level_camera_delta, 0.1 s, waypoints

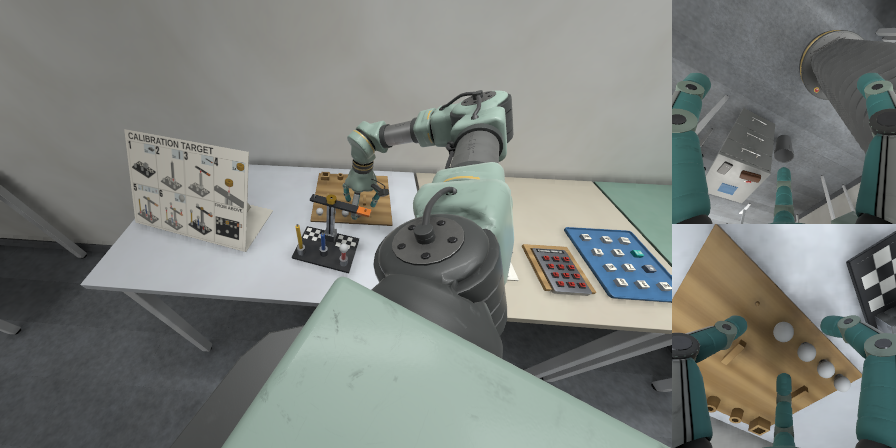R 77 587 604, 0 100 0, -98 0 -20, 80, tips 0 -48 146, 41 24 147, -41 24 147. L -429 217 -139, 0 100 0, 52 0 86, 142, tips 0 82 147, 71 -41 147, -71 -41 147. Base. Head -59 48. Camera 647, 0 75 66, 100 0 0

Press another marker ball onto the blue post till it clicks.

R500512500500500500481t500510500i491495500m509495500 L500500500500500500500 B500500500
